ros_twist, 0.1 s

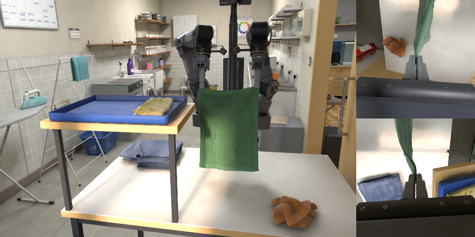R 603 -94 1226, 24 0 -97, 97 1 24, 3. L 600 132 1228, 24 0 -97, -97 -1 -24, 3. Base. Camera 1798 93 1415, -94 -23 -27, -23 97 -3

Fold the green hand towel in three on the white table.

right_twist: {linear: {x: 0.000, y: 0.000, z: 0.000}, angular: {x: 0.00, y: 0.00, z: 0.00}}
right_gripper: {position: 0.004}
left_twist: {linear: {x: 0.000, y: 0.000, z: 0.000}, angular: {x: 0.00, y: 0.00, z: 0.00}}
left_gripper: {position: 0.004}
cmd_vel: {linear: {x: 0.000, y: 0.000}, angular: {z: 0.00}}
